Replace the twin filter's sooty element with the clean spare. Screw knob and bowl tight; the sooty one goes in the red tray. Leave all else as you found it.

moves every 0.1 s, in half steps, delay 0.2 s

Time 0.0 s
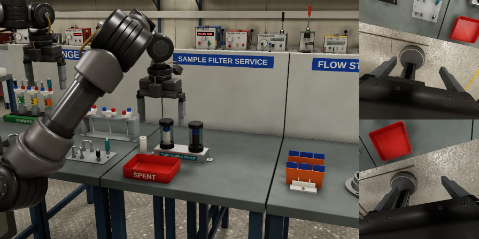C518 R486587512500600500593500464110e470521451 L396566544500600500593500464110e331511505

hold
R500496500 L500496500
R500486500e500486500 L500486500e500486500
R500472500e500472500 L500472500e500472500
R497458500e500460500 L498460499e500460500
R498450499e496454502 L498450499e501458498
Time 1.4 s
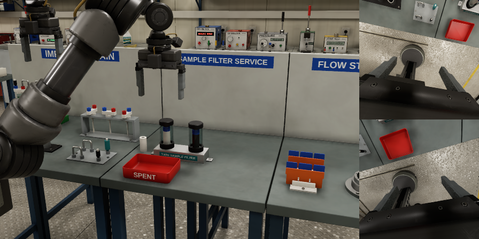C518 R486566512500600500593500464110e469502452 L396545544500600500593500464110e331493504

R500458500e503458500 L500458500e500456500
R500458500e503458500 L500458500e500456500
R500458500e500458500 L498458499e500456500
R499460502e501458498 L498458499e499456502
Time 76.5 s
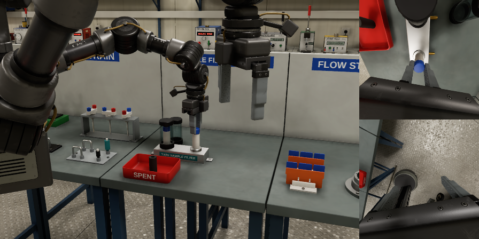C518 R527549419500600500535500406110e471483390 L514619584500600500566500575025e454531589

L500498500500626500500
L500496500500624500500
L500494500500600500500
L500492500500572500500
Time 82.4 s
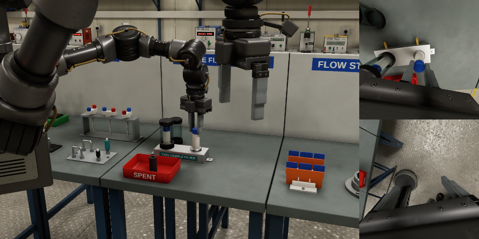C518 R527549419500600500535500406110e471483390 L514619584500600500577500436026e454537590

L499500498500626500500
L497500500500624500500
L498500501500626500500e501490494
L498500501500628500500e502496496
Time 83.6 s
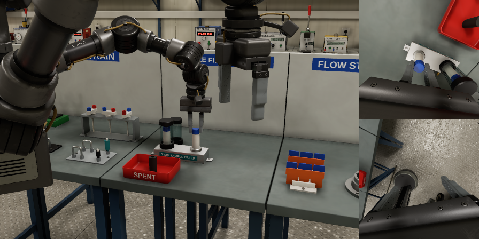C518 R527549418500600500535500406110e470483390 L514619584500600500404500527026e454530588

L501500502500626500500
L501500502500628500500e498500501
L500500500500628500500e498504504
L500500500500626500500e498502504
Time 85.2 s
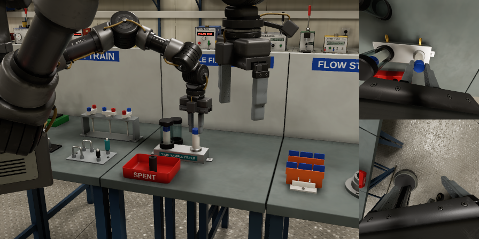C518 R527549419500600500535500406110e471483390 L514619584500600500586500449026e454526586

hold
L499500498500500500510
hold
hold
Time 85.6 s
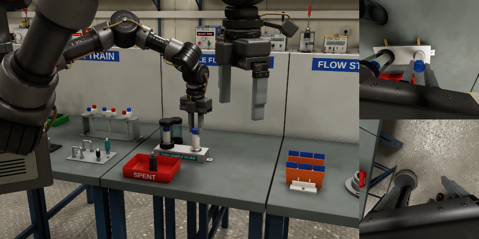C518 R527549419500600500535500406110e471483390 L514619584500600500583500444026e454526585

hold
L500500500500492500500
L501500502500460500500
L501500502500424500500
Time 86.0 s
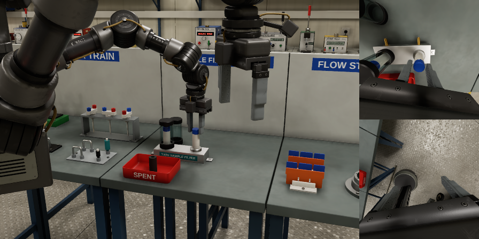C518 R527549418500600500535500406110e471483390 L514619584500600500583500444036e454526585

L498500501500396500500
L500500500500380500500e499530518
L500500500500374500500
L498500501500372500500
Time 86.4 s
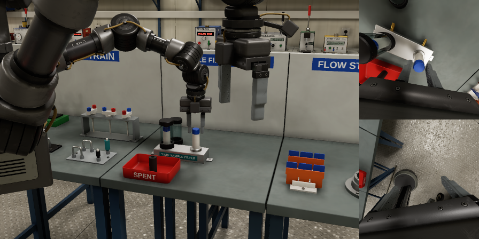C518 R527549418500600500535500406110e471483390 L514619584500600500600500497036e454528587

L498500501500374500500
L500500500500374500500e499512506
L500500500500374500500
L500498500500376500500e500500500
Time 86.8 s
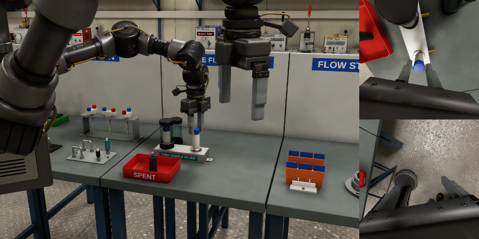C518 R527549418500600500535500406110e470483390 L514620584500600500565500576036e454534590

L500500500500374500500e498500501
L499500498500374500500e500494497
L499500498500374500500e502500499
L500500500500374500500e502500499
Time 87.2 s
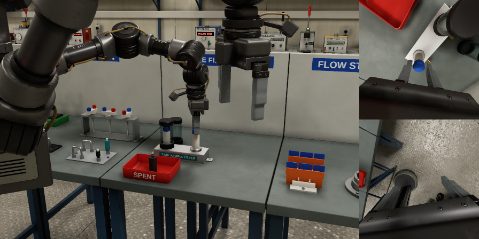C518 R527549418500600500535500406110e471483390 L514620584500600500481500598036e454535590

L498500501500374500500e502500499
L498500501500374500500e500500500
L500500500500374500500e502502499
L500500500500374500500e502502499
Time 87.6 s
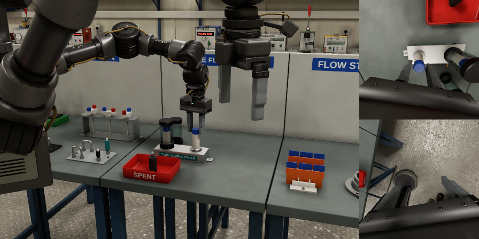C518 R527549418500600500535500406110e471483390 L514620584500600500412500547036e454535590

L499500498500374500500e502496496
L500500500500372500500
L500498500500374500500e502502499
L498500501500374500500e500498500
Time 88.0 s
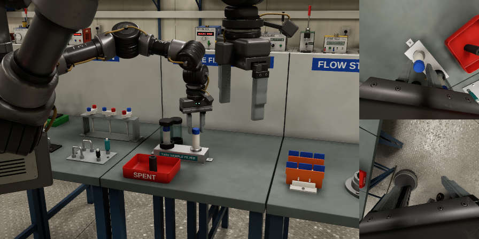C518 R527549419500600500535500406110e471483390 L514620584500600500408500461036e454535590

L498500501500372500500e500492497
L500500500500372500500e500502500
L500498500500374500500e500502500
L500500500500374500500e500500500
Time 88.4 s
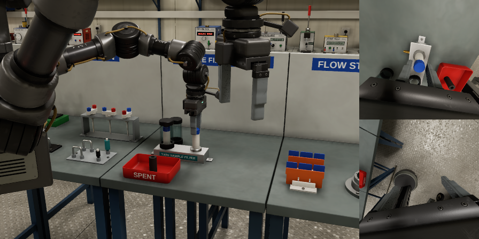C518 R527549419500600500535500406110e471483390 L514620584500600500472500404036e454535590

L500500500500372500500
L500500500499378498500
L499500498499398498500
L500500500500426500500
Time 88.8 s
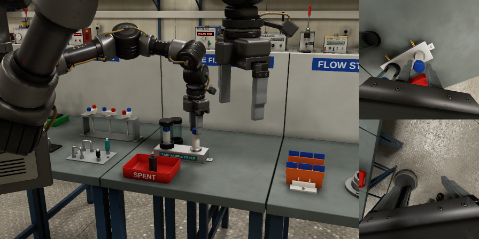C518 R527549418500600500535500406110e471483390 L514619584500600500557500418036e455536590

L498500501500462500500e504520502
L500500500500486500500
hold
hold
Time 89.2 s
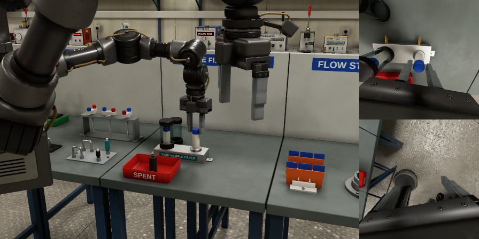C518 R527549418500600500535500406110e471483390 L514620584500600500587500451036e455540591

hold
L500498500500502500479
hold
hold
hold
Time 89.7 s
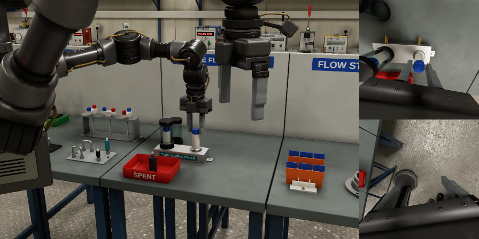C518 R527549419500600500535500406110e471483390 L514620584500600500587500450035e455541591

hold
hold
L500500500500520500500e497488500
L500500500500558500500e495464494
L499500498500590500500
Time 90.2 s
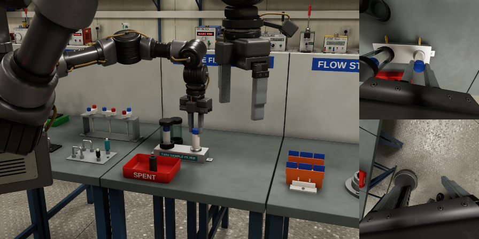C518 R527549419500600500535500406110e471483390 L514620584500600500586500450026e455541591

L499500498500608500500
L499500498500616500500
L497500500500618500500
L497500500500618500500
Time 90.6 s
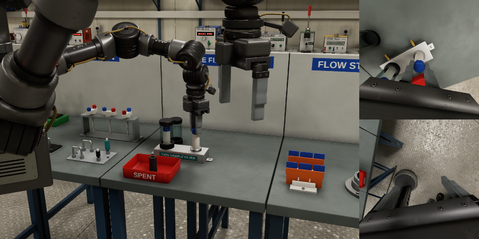C518 R527549418500600500535500406110e470483390 L514620584500600500539500408026e454535590

L498500501500618500500
L498500501500618500500e501490494
L498500501500616500500e502500499
L498500501500618500500e503502498
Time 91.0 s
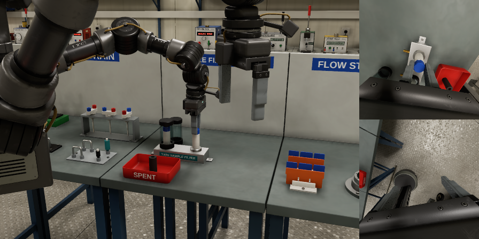C518 R527549418500600500535500406110e471483390 L514620584500600500457500409026e454531588

L498500501500618500500e502502499
L498500501500616500500
L498500501500616500500e502500499
L498500501500618500500e503502498
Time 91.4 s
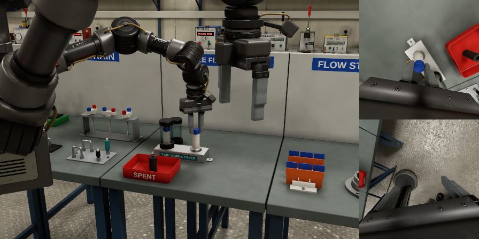C518 R527549418500600500535500406110e471483390 L514620584500600500404500470026e454531588

L498500501500618500500e500504503
L498500501500620500500e501506502
L498500501500618500500
L500500500500618500500e500502500
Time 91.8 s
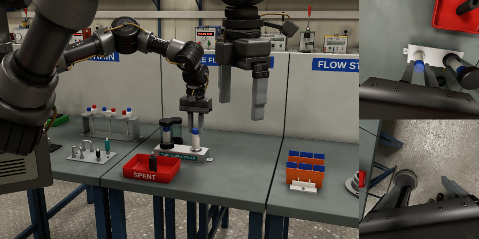C518 R527549418500600500535500406110e471483390 L514620584500600500414500551026e454531588

L500500500502620499500e501504502
L500500500500618500500
L500500500500620500500e500496497
L500500500500620500500e498504504
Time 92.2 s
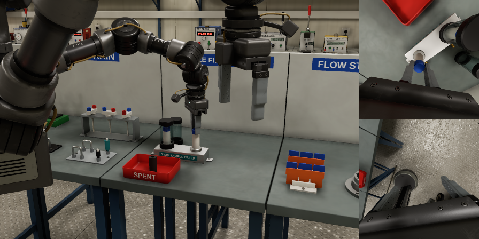C518 R527549419500600500535500406110e471483390 L514620584500600500479500598026e454532588

L500500500500618500500
L500500500500616500500e498500501
L500500500500618500500e498504504
L500500500500618500500
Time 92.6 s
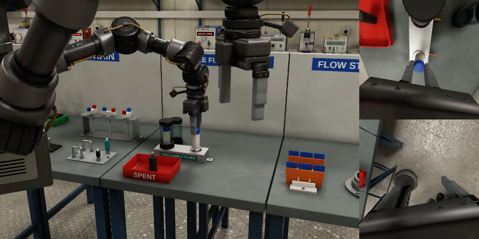C518 R527549419500600500535500406110e471483390 L514620584500600500558500581026e454531588

L500500500500620500500e499490496
L500500500500618500500
L500500500500618500500
L500500500500608500500
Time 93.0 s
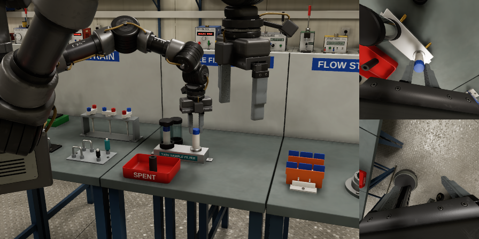C518 R527549418500600500535500406110e471483390 L514620584500600500599500511026e454530588

L500500500500584500500
L500500500500554500500e498478487
L500500500500526500500
hold
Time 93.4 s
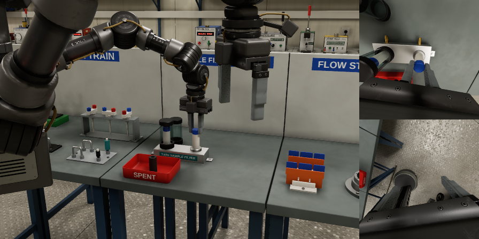C518 R527549418500600500535500406110e471483390 L514620584500600500585500447026e454526586

hold
L499500498500500500510
hold
hold
hold
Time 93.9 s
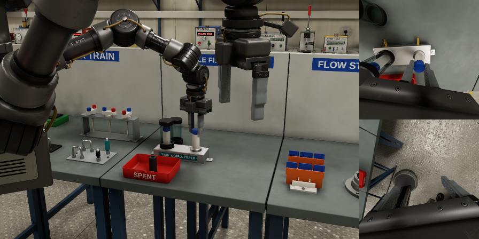C518 R527549419500600500535500406110e471483390 L514620584500600500581500441025e454525584

L498496501500496500538
L500480503500474500500
L500462503500444500500
L495450511500412500500
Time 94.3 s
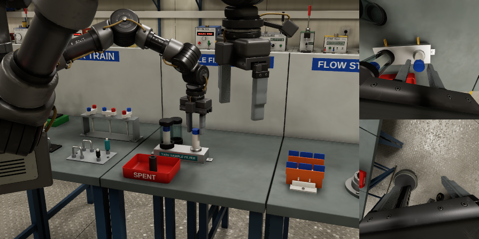C518 R527549418500600500535500406110e470483390 L514620583500600500581500442050e454524584

L488450524500390500500e484500529
L478458548500380500500e477508547
L468470571500376500500e470506554
L461484588500376500500e465506558
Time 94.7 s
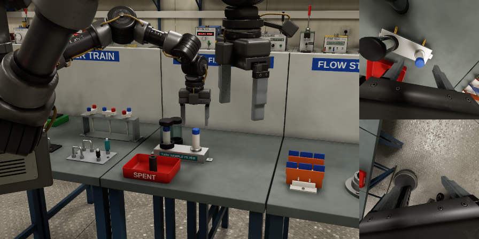C518 R527549418500600500535500406110e471483390 L513611586500600500600500494074e451523587

L457492594500376500500e462512560
L455504595500376500500e462522560
L457516594500378500500e466526555
L459528587500378500500e470526547
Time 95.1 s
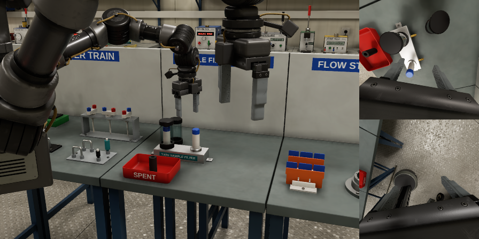C518 R527549419500600500535500406110e471483390 L506607602500600500569500573074e444524599

L465534578500382500500e474524539
L473534557500400500500
L483528537500426500500
L490518517501456502500
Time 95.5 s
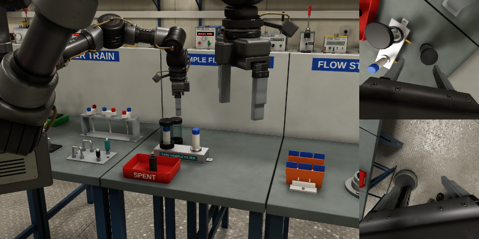C518 R527549419500600500535500406110e471483390 L498611620500600500490500600074e438530609

L498508507501480502500
hold
hold
hold
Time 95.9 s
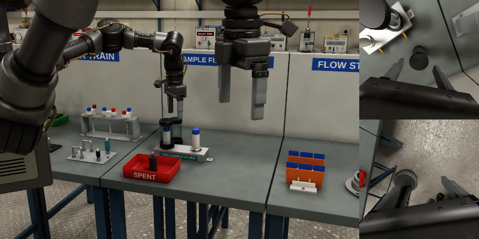C518 R527549419500600500535500406110e471483390 L495616625500600500454500589074e437534612

hold
L500510500
L502524499
L502538499
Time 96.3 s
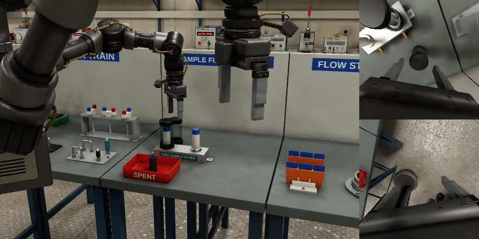C518 R527549419500600500535500406110e471483390 L495616625500600500454500589074e437534612

L502546499
L500548500
L498542501
L500526500
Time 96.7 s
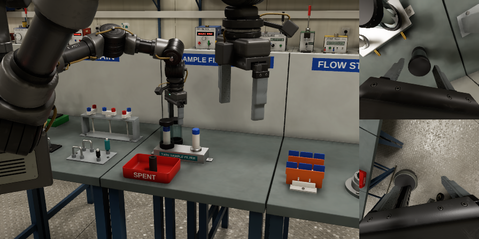C518 R527549418500600500535500406110e471483390 L495624625499600500454499589074e437538612

L499512498499500498467
hold
hold
hold
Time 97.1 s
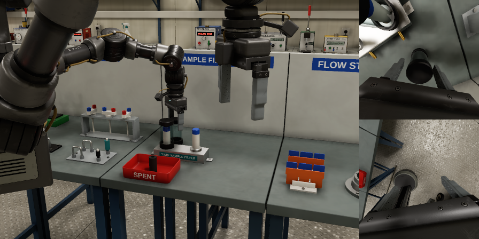C518 R527549419500600500535500406110e471483390 L495629625500600500454500589067e438542613

L501500502
hold
L500498500502498499500
L500488500502482499500
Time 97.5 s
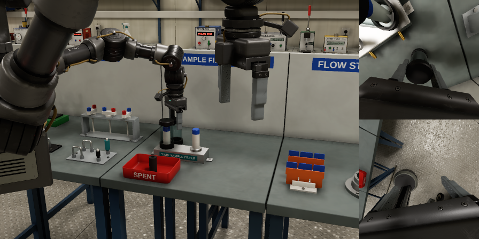C518 R527549419500600500535500406110e471483390 L495629625500600500454500589053e437542613

L500478500500460500500
L502466493500430500500e502480493
L505456484501406502500e505468486
L512448469501392502500e510464480
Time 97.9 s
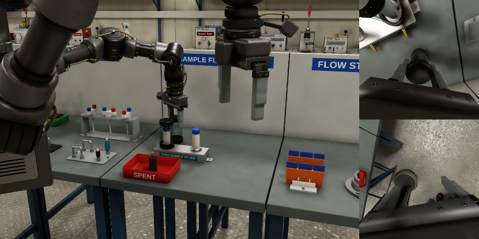C518 R527549419500600500535500406110e471483390 L495626625500600500438500578053e437541614

L518444460500382500500e514458475
L522444449500378500500e515458469
L523444446500376500500e518456464
L526444444498378501500e519456459
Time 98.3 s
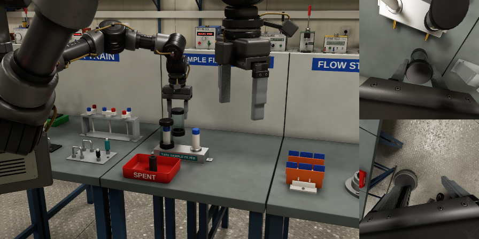C518 R527549419500600500535500406110e471483390 L498616619500600501401500513053e438534610

L524444445500378500500e516456458
L526448444500378500500e517460455
L525452442500376500500e517466455
L526460444500378500500e520474456
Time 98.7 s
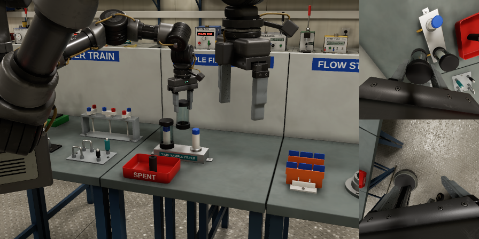C518 R527549419500600500535500406110e471483390 L503604607500600500426500433053e442525602

L524466445500378500500e518478457
L524476445500378500500e519486459
L524482445499378498500e522492462
L524492448499382498500e521502467
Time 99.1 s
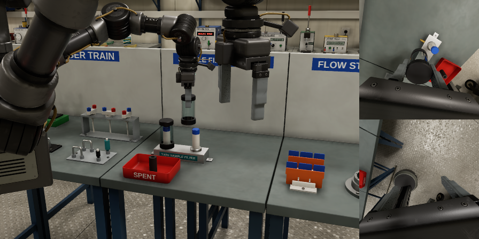C518 R527549418500600500535500406110e471483390 L509596596500600500503500400053e446519593

L520500456500390500500e519508471
L514506465500414500500e517512480
L511506477500442500500e511512487
L505504489499470498500
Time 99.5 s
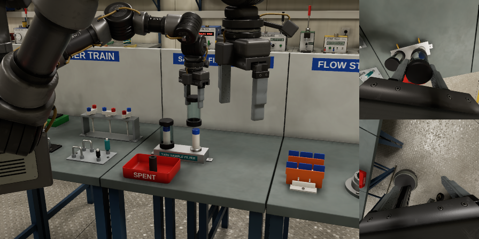C518 R527549418500600500535500406110e471483390 L513595586500600500574500433053e451519586

hold
L498498501500498500500
hold
L500500500
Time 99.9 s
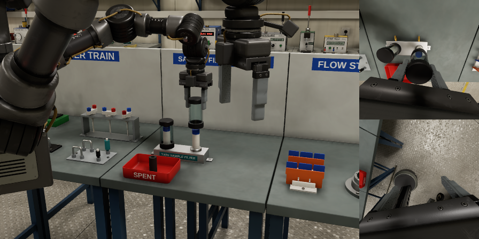C518 R527549419500600500535500406110e471483390 L514596584500600500585499448053e452521585

hold
L500506500
L500518500
L500536500
